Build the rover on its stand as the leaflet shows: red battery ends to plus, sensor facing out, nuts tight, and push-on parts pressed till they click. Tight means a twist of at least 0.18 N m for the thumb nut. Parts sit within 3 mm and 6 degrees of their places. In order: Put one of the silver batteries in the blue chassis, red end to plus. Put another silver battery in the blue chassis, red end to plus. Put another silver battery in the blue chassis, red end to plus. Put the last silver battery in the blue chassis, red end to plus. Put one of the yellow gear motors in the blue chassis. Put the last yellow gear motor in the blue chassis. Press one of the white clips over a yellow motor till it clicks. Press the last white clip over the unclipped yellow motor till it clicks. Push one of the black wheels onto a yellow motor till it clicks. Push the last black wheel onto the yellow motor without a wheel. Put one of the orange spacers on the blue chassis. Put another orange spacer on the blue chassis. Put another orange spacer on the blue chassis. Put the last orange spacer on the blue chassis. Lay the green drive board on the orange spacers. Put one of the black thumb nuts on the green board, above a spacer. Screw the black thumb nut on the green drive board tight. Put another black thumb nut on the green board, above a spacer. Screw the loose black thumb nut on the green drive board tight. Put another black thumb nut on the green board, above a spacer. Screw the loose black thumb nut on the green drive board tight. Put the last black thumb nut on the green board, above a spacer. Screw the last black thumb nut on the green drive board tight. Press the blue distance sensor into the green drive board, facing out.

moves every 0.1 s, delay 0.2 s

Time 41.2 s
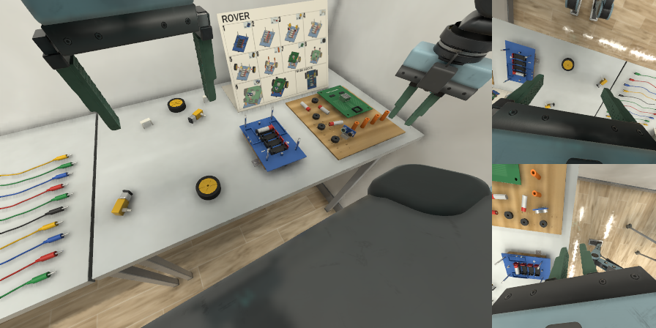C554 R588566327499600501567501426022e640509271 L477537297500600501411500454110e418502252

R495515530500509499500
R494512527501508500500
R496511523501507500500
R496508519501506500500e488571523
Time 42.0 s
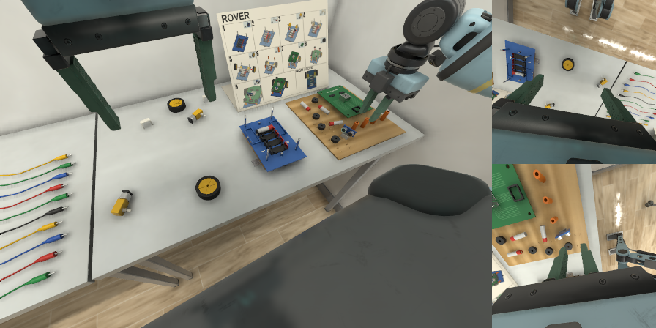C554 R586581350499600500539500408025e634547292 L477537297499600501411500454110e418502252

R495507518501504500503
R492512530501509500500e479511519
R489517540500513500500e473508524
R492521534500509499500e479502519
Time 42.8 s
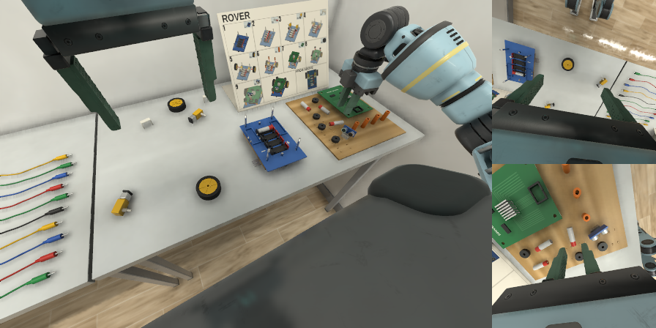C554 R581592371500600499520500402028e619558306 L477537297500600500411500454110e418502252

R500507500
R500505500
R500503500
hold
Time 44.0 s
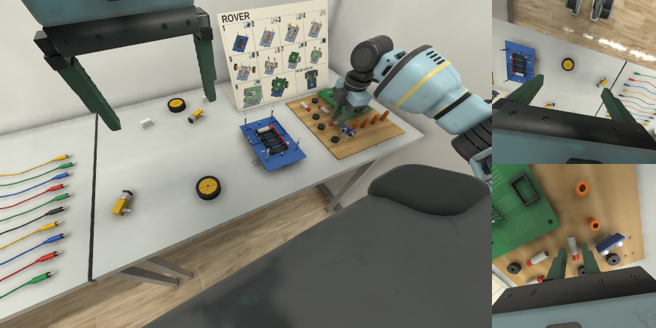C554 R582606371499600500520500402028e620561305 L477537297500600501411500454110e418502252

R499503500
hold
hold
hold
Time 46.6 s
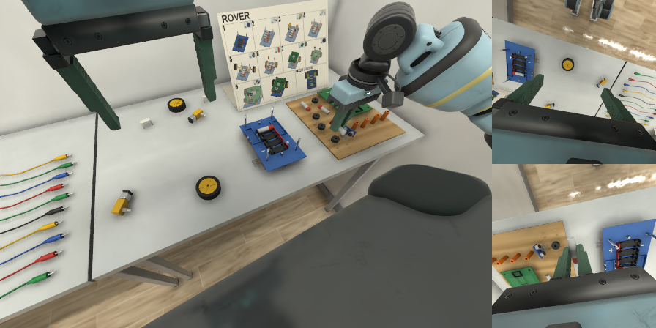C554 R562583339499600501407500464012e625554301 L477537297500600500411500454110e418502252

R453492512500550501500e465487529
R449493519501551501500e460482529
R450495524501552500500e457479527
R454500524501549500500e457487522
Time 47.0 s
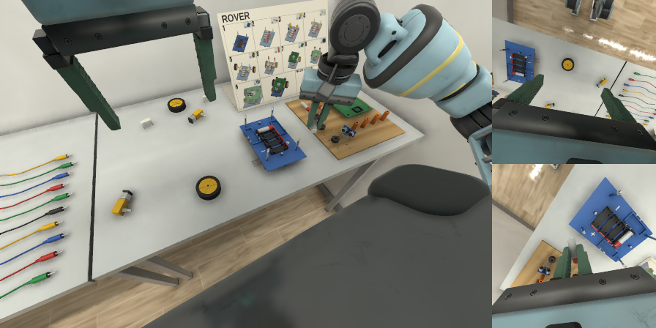C554 R545579340500600499406500534012e612550313 L477537297499600500411500454110e418502252

R463509517501538501500e467499514
R474519508501525501500e479507507
R486527502500513501500e491511502
R495529500
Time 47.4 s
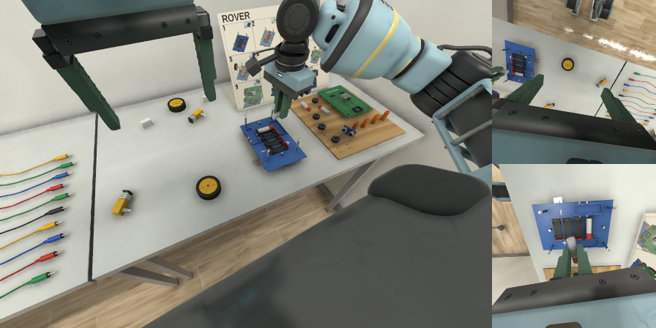C554 R525579349500600500449500586012e595545322 L477537297500600500411500454110e418502252

R498523499
R500516499
R500510500
R500507500
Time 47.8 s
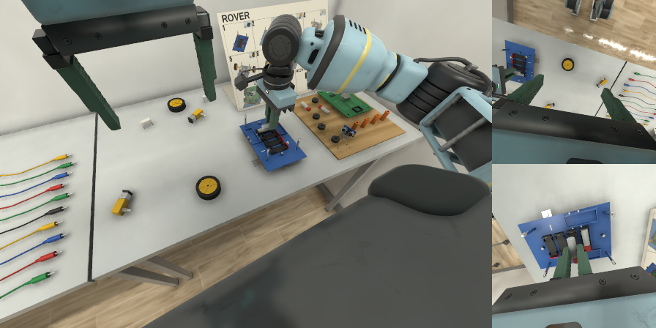C554 R521590349500600500460500592012e592550323 L477537297500600500411500454110e418502252

R500504500
hold
hold
R501503500
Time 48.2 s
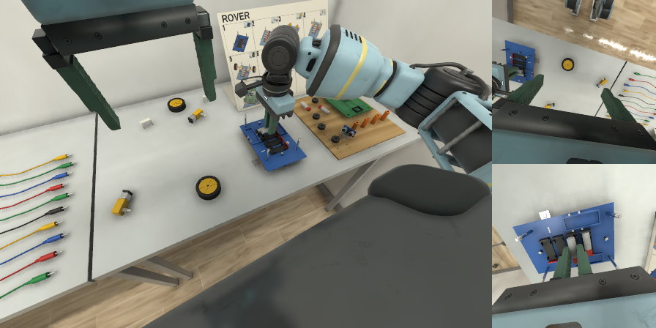C554 R521594349499600500460500591012e593551322 L477537297500600501411500454110e418502252

R501505500500501500500
R501506500
R500505500
R500505500
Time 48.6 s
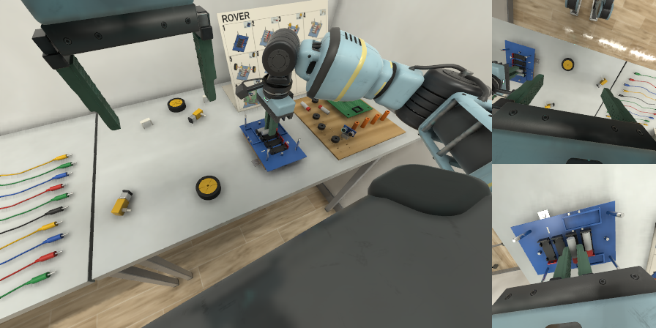C554 R521595349499600500460500592012e593552322 L477537297500600501411500454110e418502252

R500504500
R500504500
R500504500
R500506500
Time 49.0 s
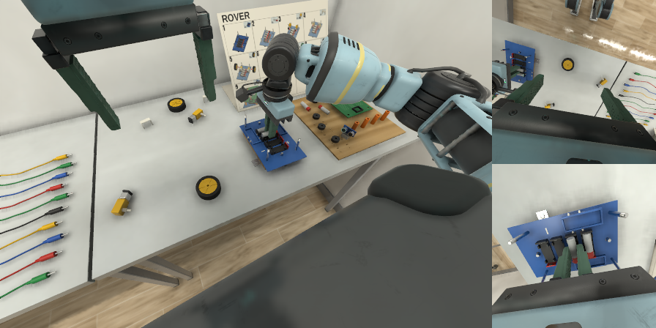C554 R521597349499600500460500592012e593553322 L477537297500600501411500454110e418502252

R500507500
R500508500
R500508499
R500506499
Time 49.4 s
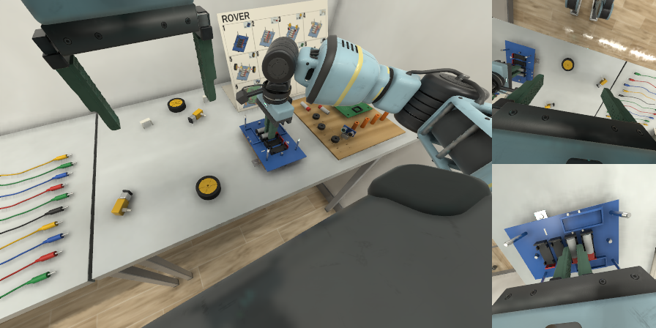C554 R521599350499600500460499592012e593553322 L477537297500600501411500454110e418502252

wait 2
R500503499
R500500499499500500510
R500500499499500500506
hold
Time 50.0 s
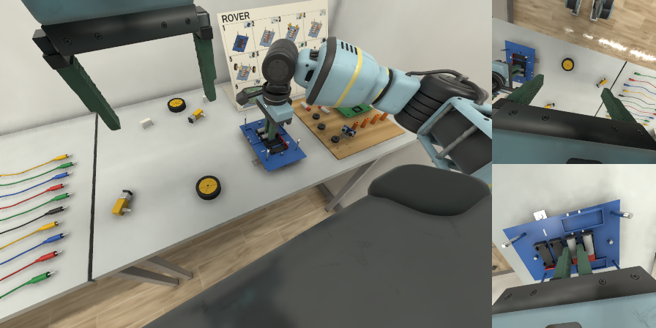C554 R521600349499600500460499592014e593554322 L477537297500600501411500454110e418502252

hold
R500498501
R503490503
R508481507500497500500
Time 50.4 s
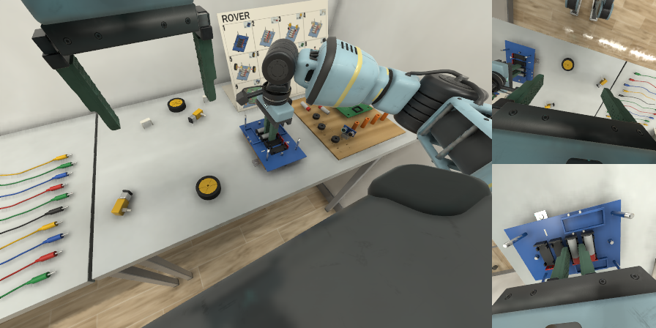C554 R521600349499600500460500592018e593554322 L477537297500600501411500454110e418502252

R519483515500484500500
R531489523500469500504
R540494530500462500500e521489493
R544496533501461499500
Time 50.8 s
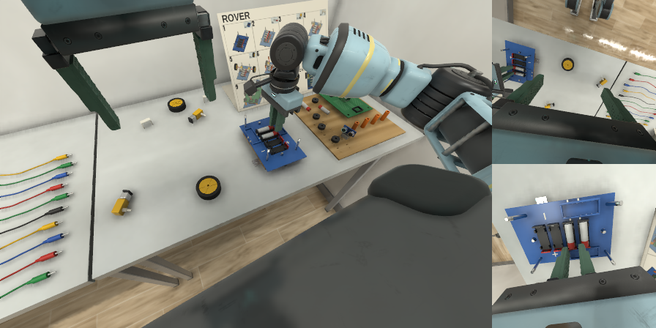C554 R527593354499600500445500584021e596551322 L477537297500600501411500454110e418502252

R544497534501461499500
R543498533500461500500
R543498532500462500503
R543497532500462499500
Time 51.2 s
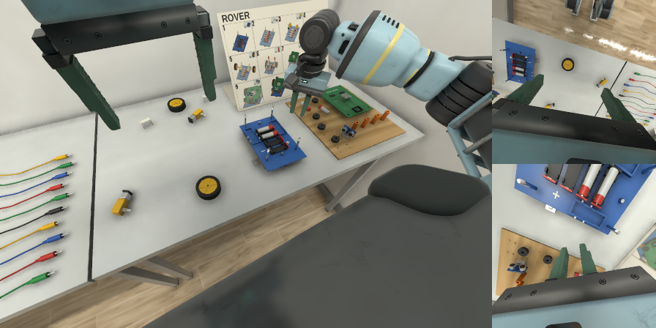C554 R546591368499600500408499540022e604547318 L477537297500600501411500454110e418502252

R542497532500462499500
R539498530501462499500e499494501
R536500528501463499500e496493503
R529505522500473499500
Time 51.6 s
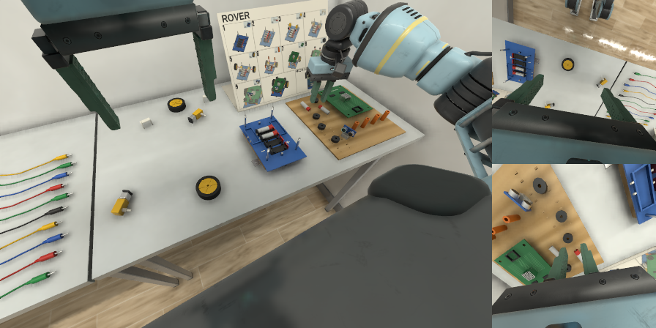C554 R564590382499600499401499484025e606546317 L477537297500600501411500454110e418502252

R520510515500485499503
R510513508501493500500
R503513502501498500500
R500510500
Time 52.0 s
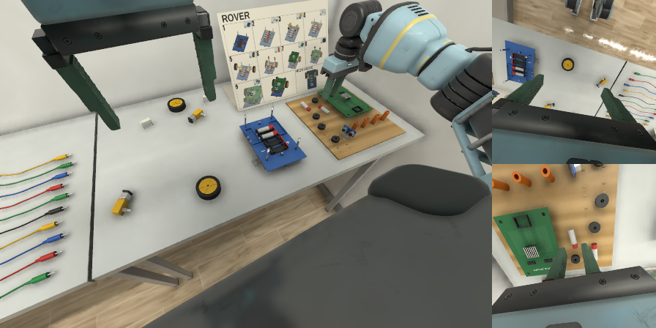C554 R576593390499600500413499452028e604545319 L477537297500600501411500454110e418502252

R499507500
R499505500
R500503500
hold
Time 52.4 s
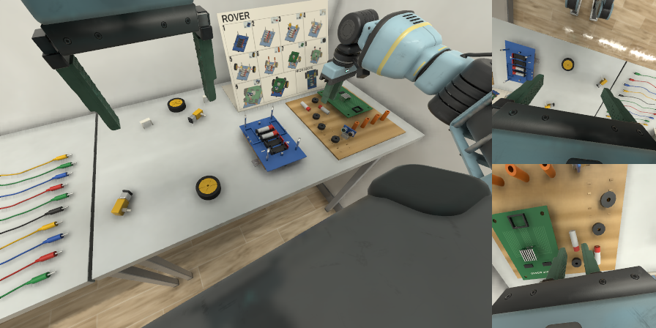C554 R576597390499600500413499451028e604546318 L477537297500600501411500454110e418502252

hold
R500500500
hold
R500502500
R499509499
R499517499499500501500
R499518499
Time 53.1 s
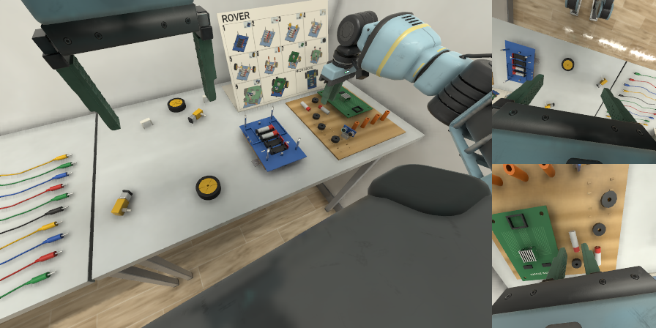C554 R576598390499600500413500451028e604547318 L477537297500600501411500454110e418502252

R500515500
R500510500
R500507500
R500504500
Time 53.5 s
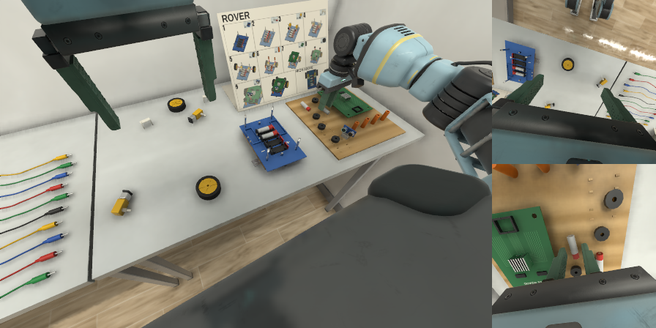C554 R575605390498600499413498451028e603549318 L477537297500600501411500454110e418502252

R500503500
hold
R500500500
hold
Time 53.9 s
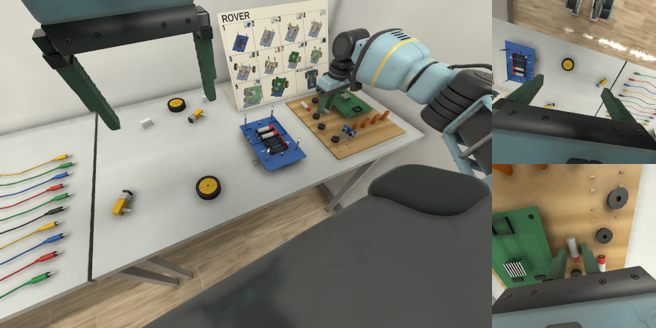C554 R575607390498600499413498451028e603550318 L477537297500600501411500454110e418502252

hold
R500500500500500500471
hold
hold
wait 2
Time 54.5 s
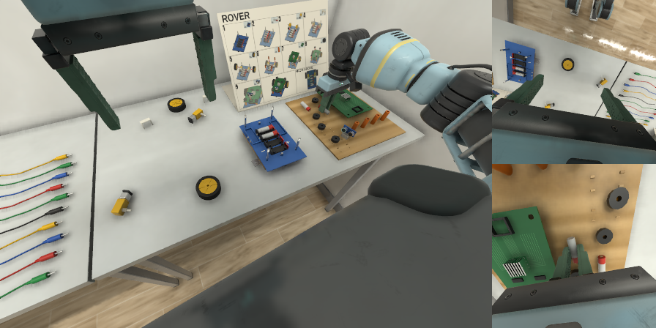C554 R575607390498600499413498451013e603550318 L477537297500600501411500454110e418502252

hold
R499494499
R497483497
R489476490500508500500
R477478479500522500500e510490497
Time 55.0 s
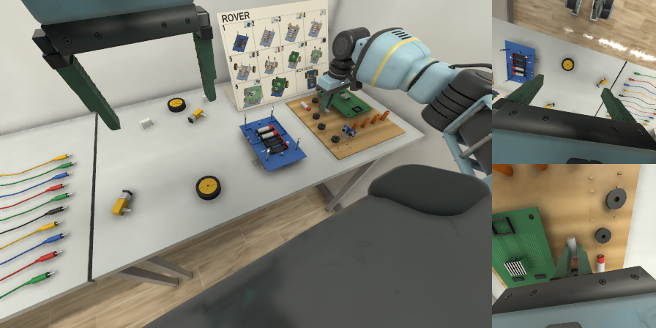C554 R575605390498600499413498451012e604550318 L477537297500600500411500454110e418502252

R468484471500532500500
R464488467500535500500
R461490465499536500500
R460490464499537501500
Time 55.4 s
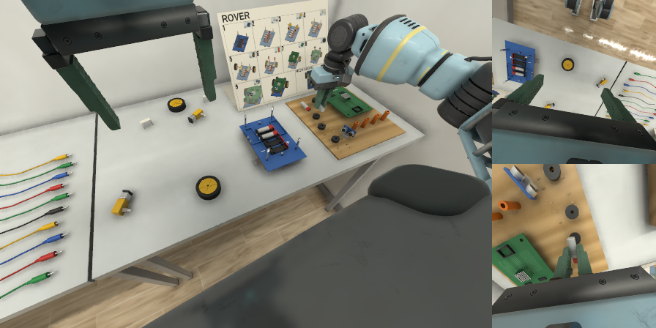C554 R565597380499600501401499484012e608547316 L477537297500600500411500454110e418502252

R460490463499537501500
R460490462499537501500
R459490462499538500500e489499506
R460490464499538500500e485498508
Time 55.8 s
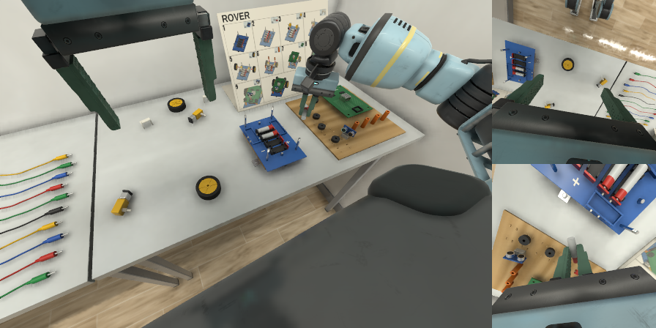C554 R548592364499600500408499538012e608547316 L477537297500600500411500454110e418502252

R461491465500539500500e484500508
R465494467500536500500
R473501475499525500500
R482508484499514501500
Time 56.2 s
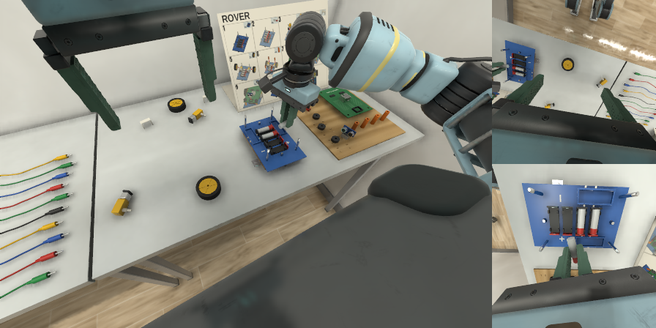C554 R531588349500600500443500582012e602548319 L477537297500600500411500454110e418502252

R492512492500506501500
R498511498500502500500
R500509500
R500507500
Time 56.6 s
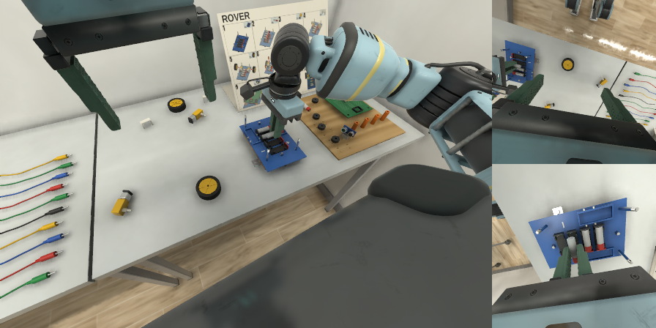C554 R524592343499600500460500591012e597550321 L477537297500600500411500454110e418502252

R500505500
hold
hold
R500502501
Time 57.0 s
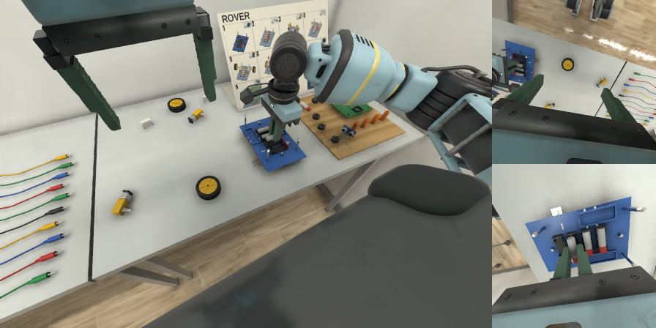C554 R524594343500600500460500592012e597551321 L477537297500600501411500454110e418502252

R500505501
R500506500
R500505500
R500504500
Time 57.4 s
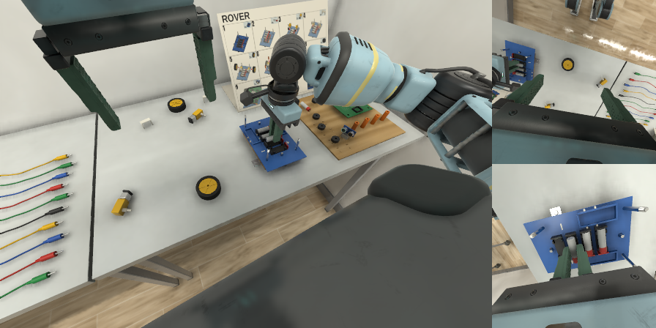C554 R524596343500600500460500592012e597552321 L477537297500600501411500454110e418502252

R500504500
R500504500
R500504500
R500506500
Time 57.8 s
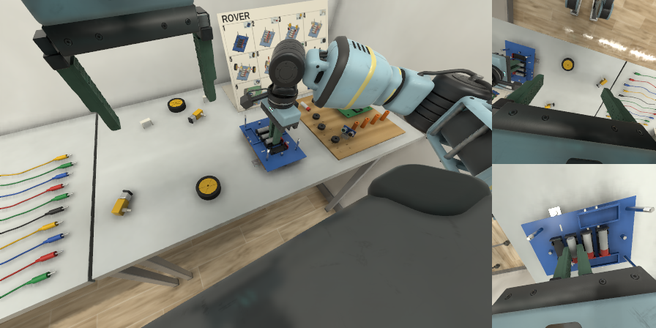C554 R524598343500600500460500592012e597553320 L477537297500600501411500454110e418502252

R500508500
R500509500
R500508500
hold
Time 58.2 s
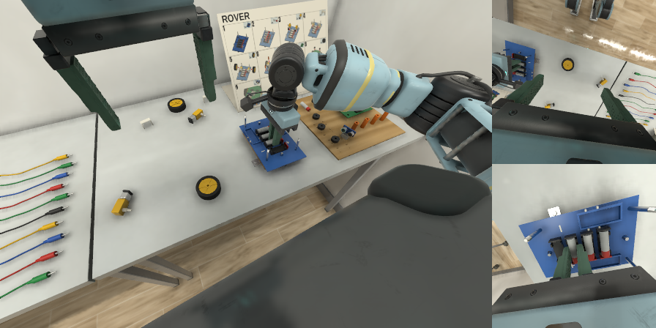C554 R524600343500600500460500592012e598553320 L477537297500600501411500454110e418502252

hold
R500503500
R500501500500500500510
R500500500500500500506
hold
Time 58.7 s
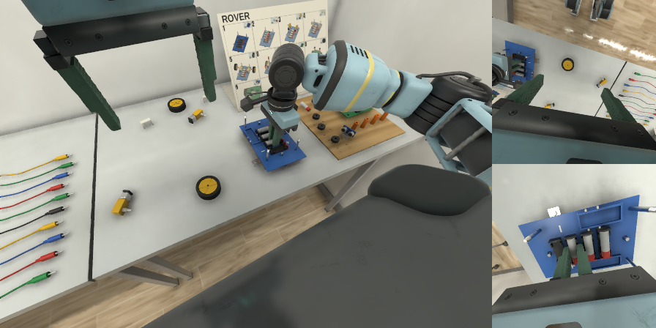C554 R524599343500600500460500592012e598553320 L477537297500600501411500454110e418502252

hold
R501498500
R502490503
R505483508500498500500
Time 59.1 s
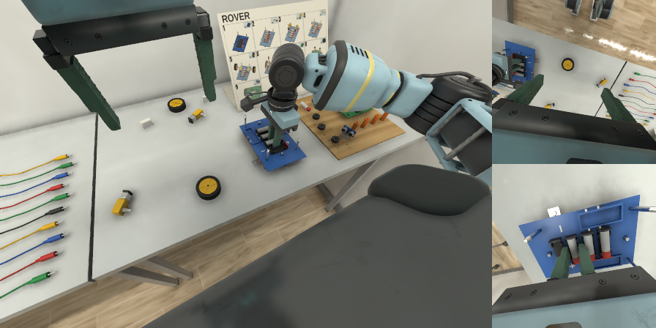C554 R524599343500600500460500592018e598553320 L477537297500600501411500454110e418502252

R512484518500486500500
R519489528500472500504e507488499
R525494536500465500500
R528496541500463500500
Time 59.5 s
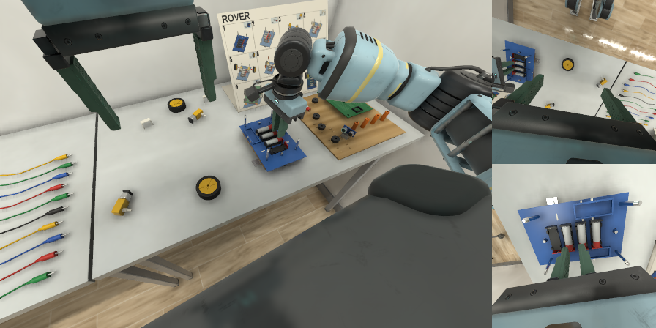C554 R528594349499600500447500585020e599551320 L477537297500600501411500454110e418502252

R528497543501462500500
R529497542501462500500
R529497541501462500503
R528496541501463499500
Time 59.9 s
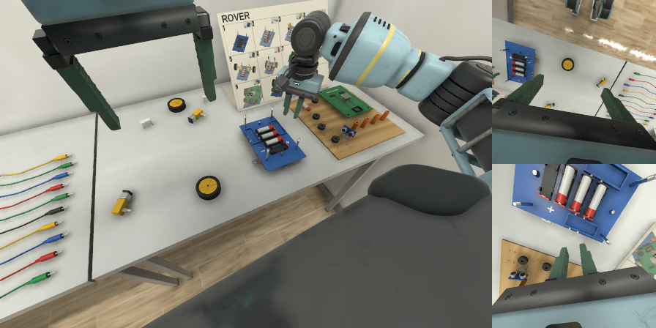C554 R540592366499600500410499544022e601548320 L477537297500600501411500454110e418502252

R527497540501464499500
R526498538500463499500
R524500536500463499500e482491507
R518504528501473499500
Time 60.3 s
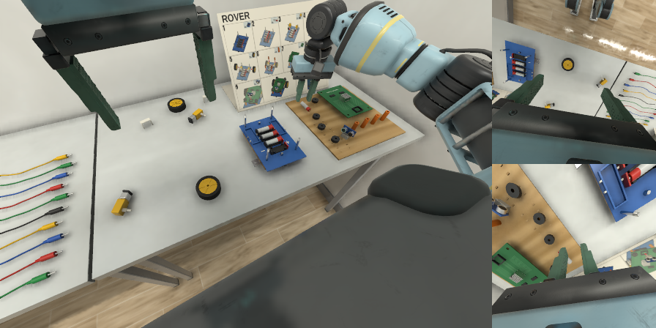C554 R552590384499600499401499490025e598546321 L477537297500600501411500454110e418502252

R513509520501485500503
R507512511
R502513504
R500511500
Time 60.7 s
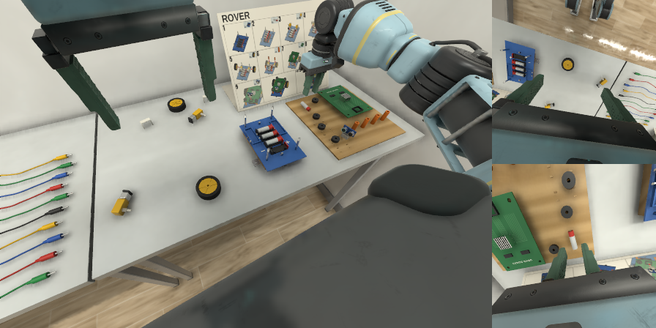C554 R559593394498600499410498457028e591544324 L477537297500600501411500454110e418502252

R500508500
R500505500
R499503500500499500500
hold
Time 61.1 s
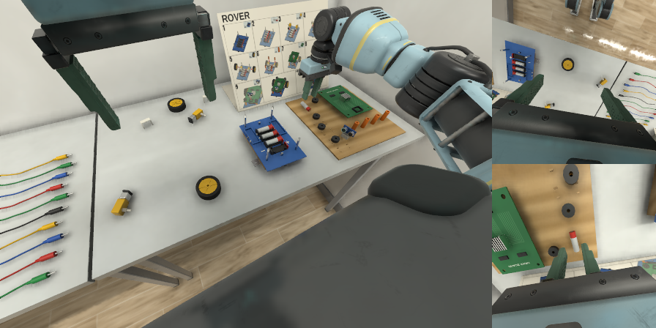C554 R560597395499600500410499457028e590546324 L477537297500600501411500454110e418502252

hold
R500510499
R500520499
R500521499
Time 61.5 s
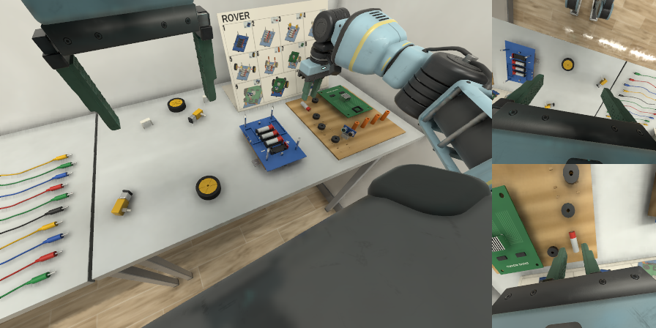C554 R559598395498600500410499457028e590546324 L477537297500600501411500454110e418502252

R499515499
R499510500
R500506500
R500504500
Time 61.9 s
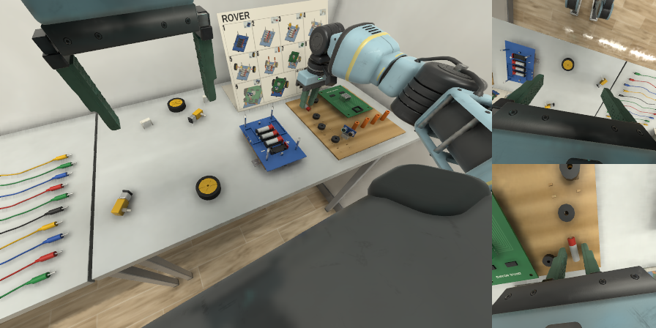C554 R559606394499600500410499457028e590550323 L477537297500600501411500454110e418502252

R500503500
hold
hold
hold
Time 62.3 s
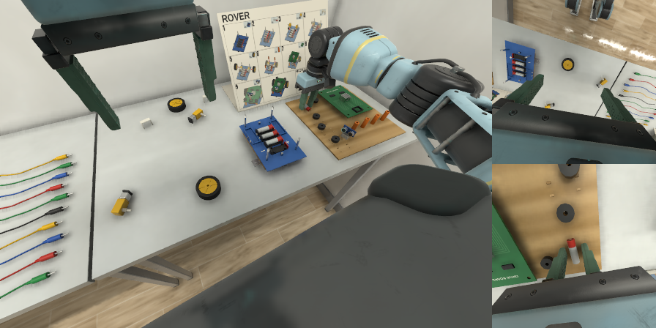C554 R559607395499600500410499457028e590551323 L477537297500600501411500454110e418502252

R500500500500500500471
hold
hold
hold
R499495499
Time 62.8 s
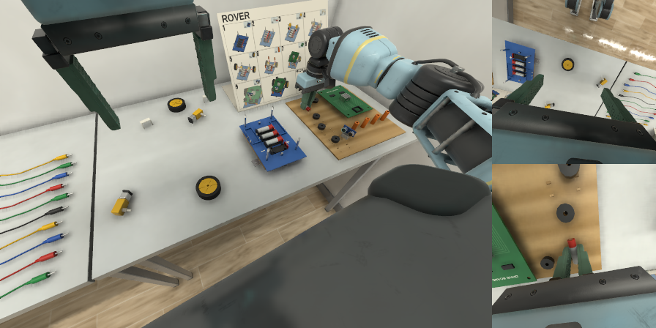C554 R559607395499600500410499457013e590551323 L477537297500600501411500454110e418502252

R498485496500501500500
R492479487500493500500
R484480473500478500500
R478482460500467500500e526493491
